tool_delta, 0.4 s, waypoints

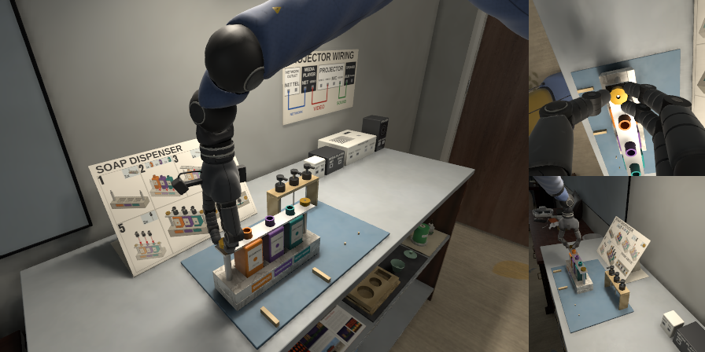R -89 353 461, -1 100 0, -44 0 90, 16, tips 0 -21 176, 15 19 178, -15 17 177. Base. Camera 1341, -1 42 91, 100 3 0

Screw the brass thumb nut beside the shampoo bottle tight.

R501500500500500583485t500513495i500488495m500490496 B500501500
